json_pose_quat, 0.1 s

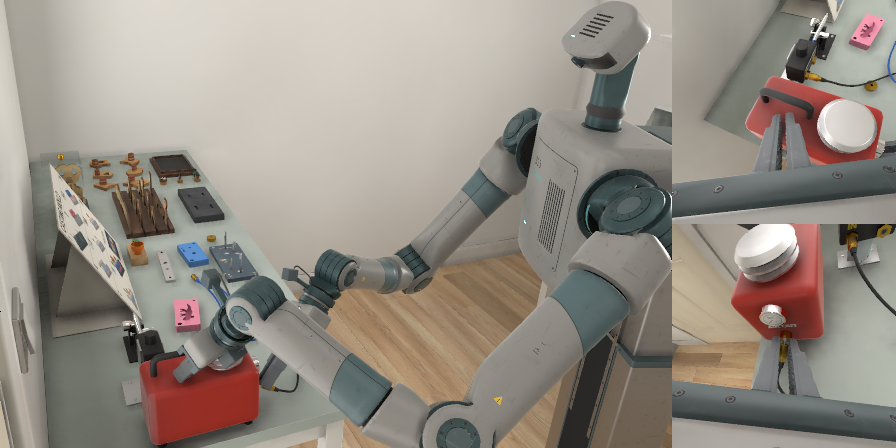R 644 69 54, 53 52 -67, 32 -85 -41, 12. L 783 155 142, 49 -40 -77, -63 -78 0, 6. Base. Camera 628 1070 847, -9 -91 -41, -100 8 6
{"right": {"position": [0.644, 0.069, 0.054], "rotation": [0.255, -0.909, -0.087, -0.318], "gripper": 0.012}, "left": {"position": [0.783, 0.155, 0.142], "rotation": [0.112, 0.888, -0.315, 0.316], "gripper": 0.006}, "base": [0.000, 0.000, 0.000]}

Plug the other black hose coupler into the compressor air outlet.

{"right": {"position": [0.646, 0.069, 0.054], "rotation": [0.256, -0.907, -0.085, -0.322], "gripper": 0.000}, "left": {"position": [0.783, 0.155, 0.128], "rotation": [0.113, 0.891, -0.315, 0.306], "gripper": 0.008}}
